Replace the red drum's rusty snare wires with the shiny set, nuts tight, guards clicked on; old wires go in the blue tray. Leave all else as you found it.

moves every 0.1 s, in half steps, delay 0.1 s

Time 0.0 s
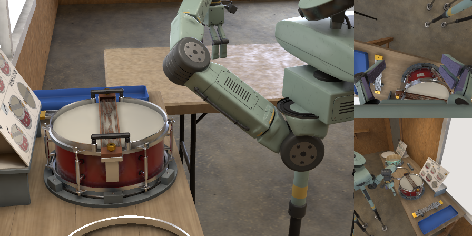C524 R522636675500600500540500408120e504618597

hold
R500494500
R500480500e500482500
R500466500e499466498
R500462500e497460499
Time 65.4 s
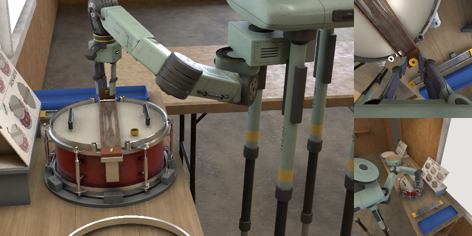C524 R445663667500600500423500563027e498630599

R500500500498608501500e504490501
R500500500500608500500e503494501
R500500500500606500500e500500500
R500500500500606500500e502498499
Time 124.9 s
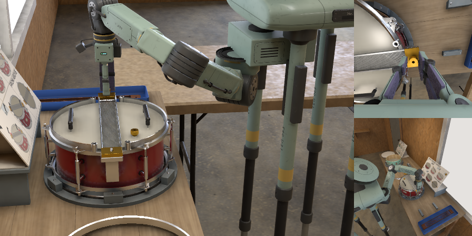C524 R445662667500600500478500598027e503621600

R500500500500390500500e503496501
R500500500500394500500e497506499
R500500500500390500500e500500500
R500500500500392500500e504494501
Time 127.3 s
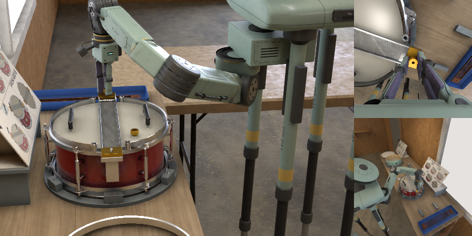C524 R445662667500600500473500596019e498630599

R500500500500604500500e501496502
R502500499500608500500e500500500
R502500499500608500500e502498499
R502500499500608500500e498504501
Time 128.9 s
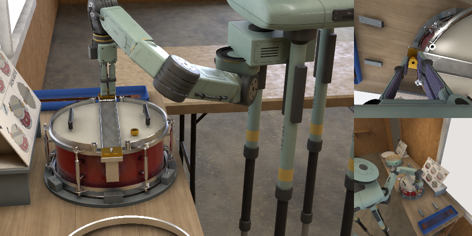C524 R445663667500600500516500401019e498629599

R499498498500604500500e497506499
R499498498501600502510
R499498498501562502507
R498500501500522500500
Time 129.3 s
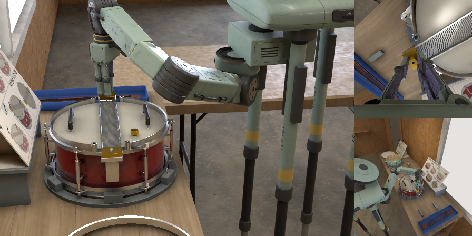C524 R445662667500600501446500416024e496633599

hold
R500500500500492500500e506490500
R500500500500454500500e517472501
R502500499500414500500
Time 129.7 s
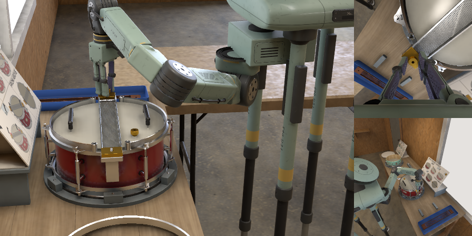C524 R445662667500600500448500415027e497630599

R500500500500396500500
R500500500500394500500
R500500500500394500500e516472505
R500498500500392500500e511484503
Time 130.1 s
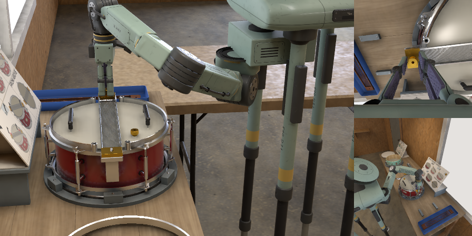C524 R445663667500600500523500403027e502622600

R500500500500394500500e504494501
R500500500500394500500e502498499
R500500500500394500500e502500499
R500500500500392500500e500502500
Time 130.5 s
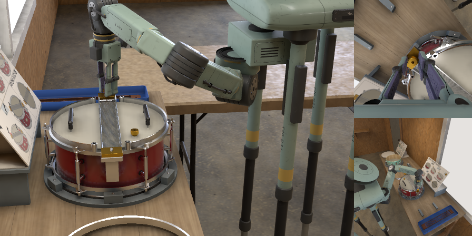C524 R445662667500600500586500449027e503621600

R500500500500394500500e499502498
R500500500501392502500e500500500
R500500500500392500500e499502498
R500500500500394500500e498502501
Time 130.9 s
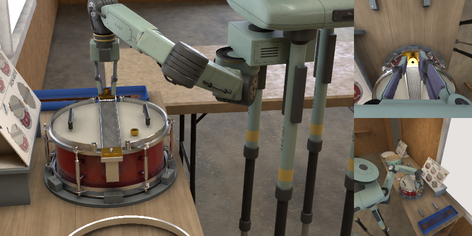C524 R445663667500600500596500529027e503621600

R500500500500394500500e500500500
R500500500500394500500e500502500
R500500500500394500500e500500500
R500500500500394500500e504494501
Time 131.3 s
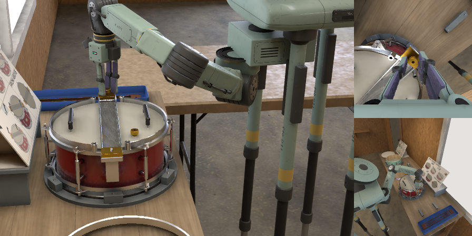C524 R445662667500600500545500589027e503621600

R500500500500394500500e502498499
R500500500500392500500e497506499
R500500500500394500500e500498500
R500500500500394500500e500498500
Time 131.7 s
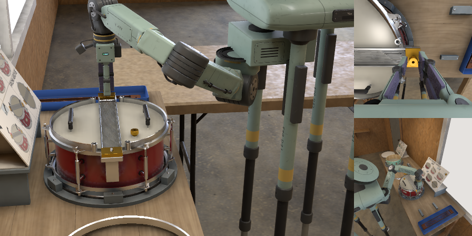C524 R445663667500600500466500594027e503621600

R500500500500394500500e497506499
R500500500500392500500e501500502
R500500500500392500500e500500500
R500500500500394500500e507488502
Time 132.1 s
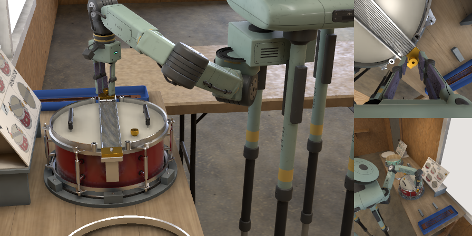C524 R445662667500600500405500530027e503621600

R500500500500394500500e505490503
R500500500500400500500e508484506
R500500500500438500500
R500498500500478500500
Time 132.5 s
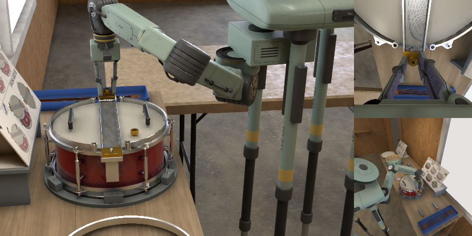C524 R445663667500600500406500465027e505617601

hold
R500500500500500500486
hold
hold
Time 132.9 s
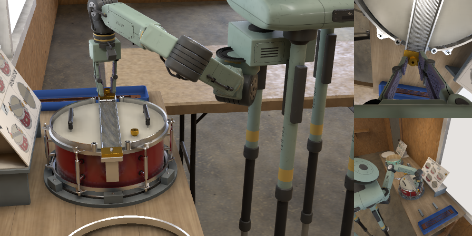C524 R445662667500600500407500463026e505617601

hold
hold
hold
R500500500500500500492
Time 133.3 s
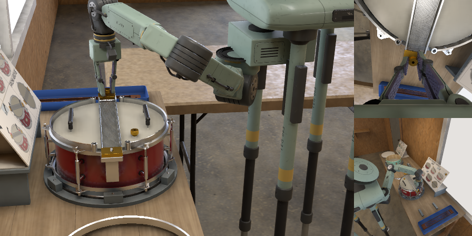C524 R445662667500600500407500464020e505617601

hold
hold
hold
R500500500500546500500
R500500500500590500500e470550487
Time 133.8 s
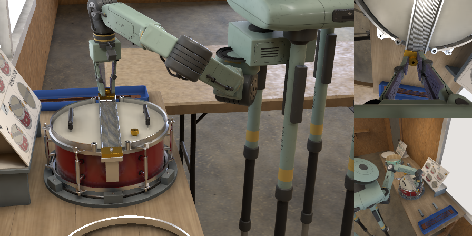C524 R445662667500600500406500467019e504619601

R500500500500606500500
R500500500500606500500
R500500500500606500500e482532496
R500500500502606499500e491520497
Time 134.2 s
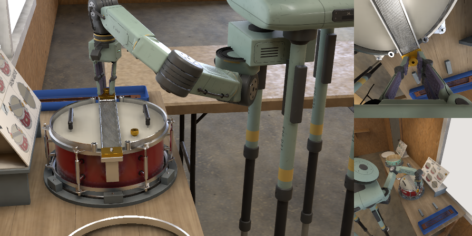C524 R445662667500600499411500545019e498629599

R500500500502608499500e499504498
R500500500500608500500e500502500
R500500500500608500500e500502500
R500500500500606500500e502498499
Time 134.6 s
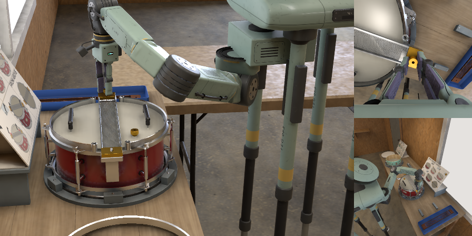C524 R445663667500600500472500596019e498630599

R500500500500606500500e502496499
R500500500500606500500e503496501
R500500500500606500500e504494501
R500500500500608500500e498502501
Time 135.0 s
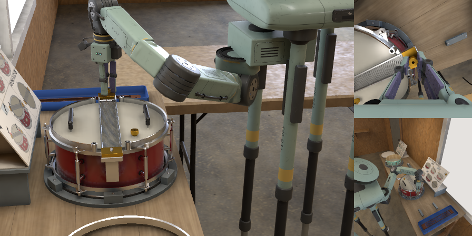C524 R445663667500600500550500587019e498629599

R500498500500608500500e500500500
R502498499500606500500e498502501
R502498499500606500500e498500501
R502498499500608500500e502498499
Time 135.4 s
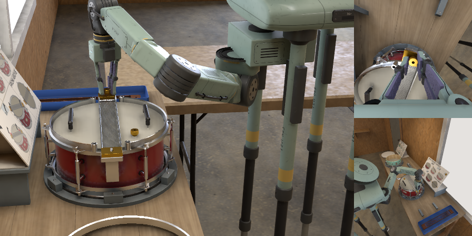C524 R445663667500600500597500522019e498629599

R502498499500606500500e498502501
R502498499500606500500e500500500
R502498499498606501500e498500501
R502498499498606501500e500500500
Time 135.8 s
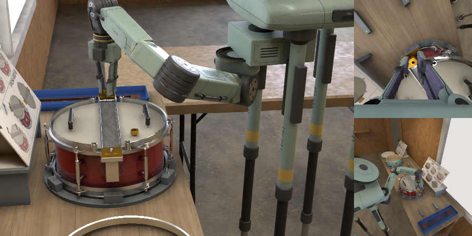C524 R445663667500600500584500445019e498630599

R499498498500608500500e503496501
R499498498500608500500e498502501
R499498498500606500500e500498500
R499498498500606500500e498500501
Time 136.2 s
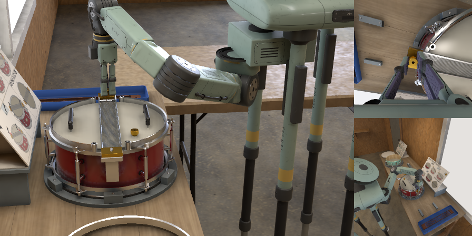C524 R445663667500600500516500401019e498630599

R499498498500606500500e500500500
R499498498500600500510
R499498498500562500507
R500498500501520502500
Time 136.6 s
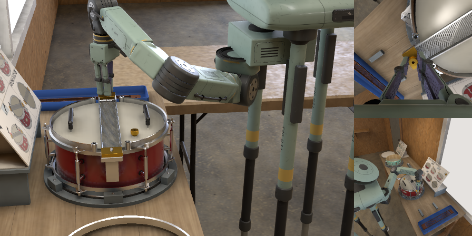C524 R445663667501600500445500416022e496633599

hold
R500500500500492500500
R500500500499454498500e515472501
R500500500500414500500
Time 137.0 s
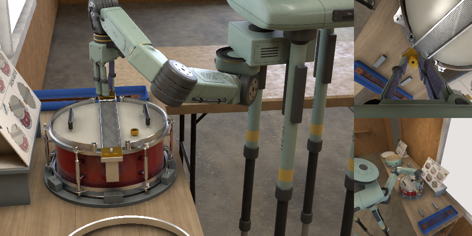C524 R445662667500600500448500415027e497630599

R500500500500398500500
R500500500500396500500
R500500500500392500500e519470506
R500498500500394500500e511486503
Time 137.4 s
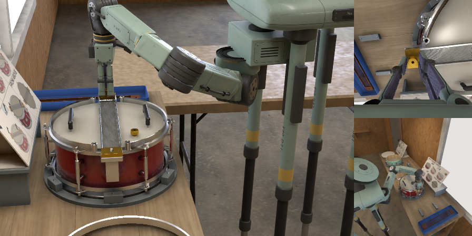C524 R445662667500600500523500403027e502621600

R500500500500394500500e504494501
R500500500500394500500e502498499
R500500500501394502500e499502498
R500500500501392502500e499504498
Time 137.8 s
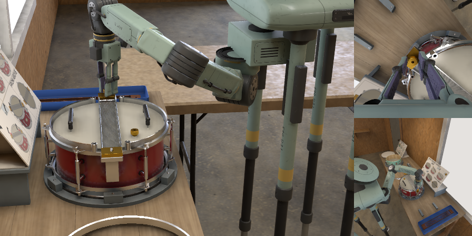C524 R445662667500600500591500459027e503621600

R500500500500394500500e500502500
R500500500500392500500e500500500
R500500500500392500500e498500501
R500500500502396499500e500502500
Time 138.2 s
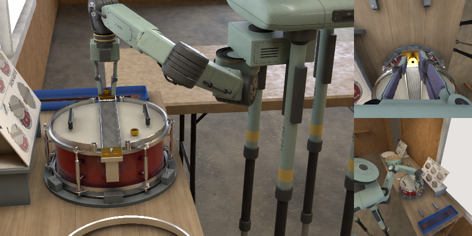C524 R445662667500600500596500528027e503621600

R500500500502392499500e500502500
R500500500500392500500e498500501
R500500500500394500500e498500501
R500500500500392500500e500500500
